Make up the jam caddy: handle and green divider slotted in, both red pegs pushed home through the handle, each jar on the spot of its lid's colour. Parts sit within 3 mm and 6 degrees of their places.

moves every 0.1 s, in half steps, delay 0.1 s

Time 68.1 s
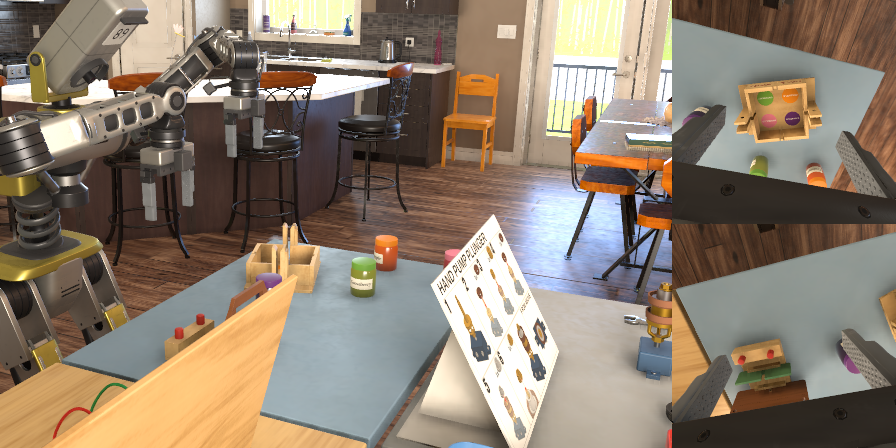C517 R419603601500600500540500592110e372562549 L448587678500600500540500592110e422531746

hold
B502500505
B507500519
B513500537
L502502502 B518501552
R503500504 B521501561
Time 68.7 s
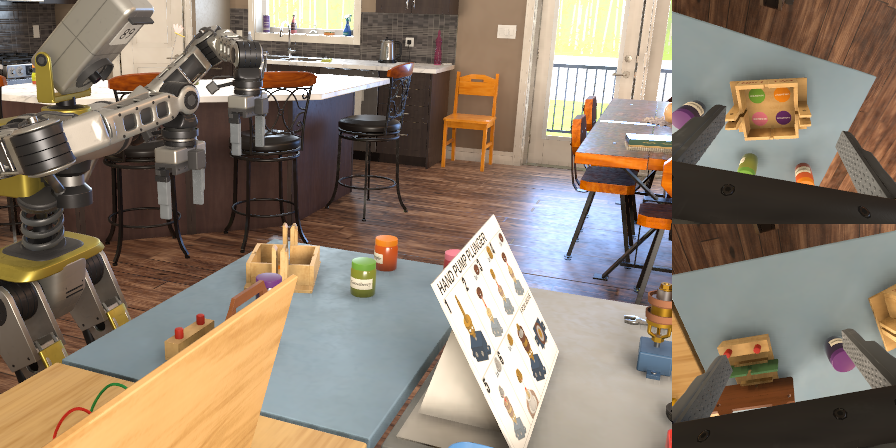C517 R427603606500600500533500594110e381562550 L450587685500600500533500594110e420531749

L501500504 B522501564
B520501560
B517501550
B512501535
R500500498 B506500516
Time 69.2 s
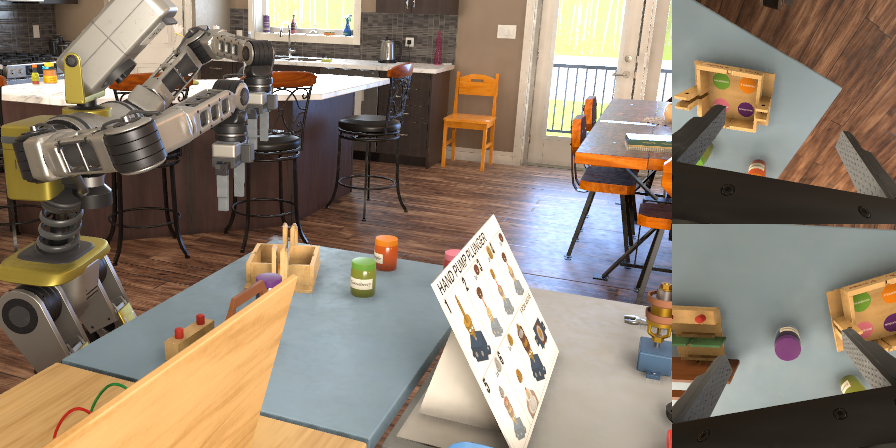C517 R448603623500600500512500599110e415562558 L453587705500600500512500599110e410531761

R499500496 L499500496
hold
R498500498
hold
L500500500
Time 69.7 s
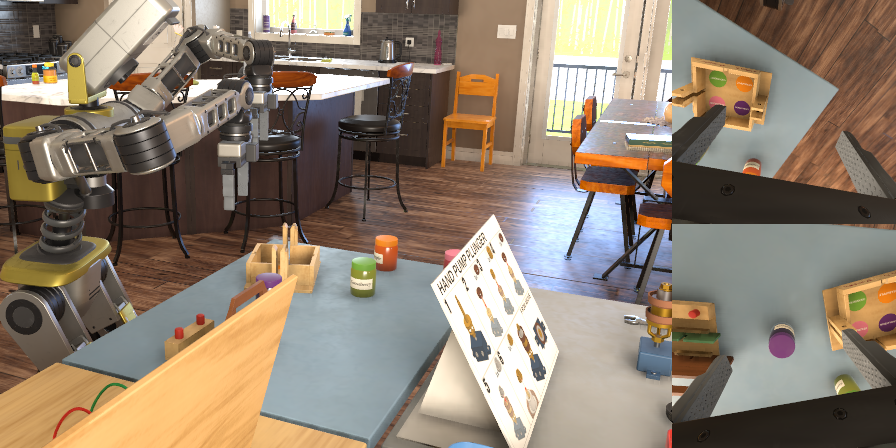C517 R449603624500600500511500599110e419562560 L453587705500600500511500599110e408531762

hold
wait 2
R500500492500506500495 L499500516
R498500482500512500481 L500500539
R498500470500522500500 L499500567
R497502458500530500484 L500500590
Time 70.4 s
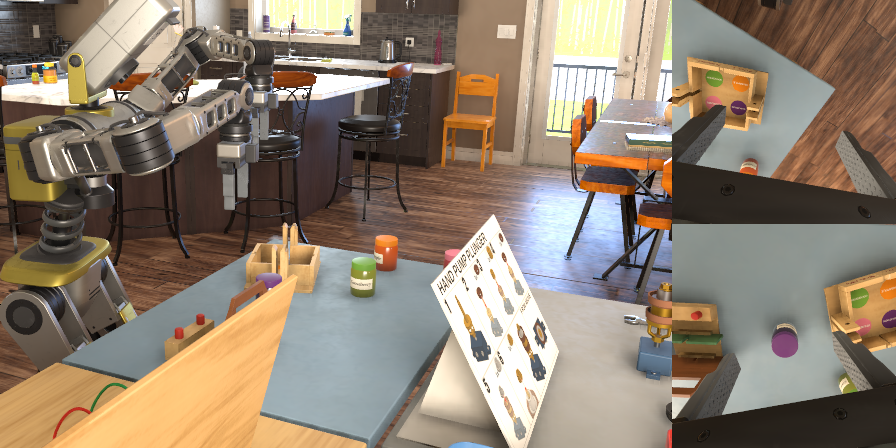C517 R449603622500600500515500599091e418562558 L453587709500600500511500599110e407533765

R498502449500534500500 L498500602
R497502447500536500484 L499500606
R497502447500536500500 L499500606
R499500447500536500485 L500500600e471558537
R499500445500536500500 L500500578
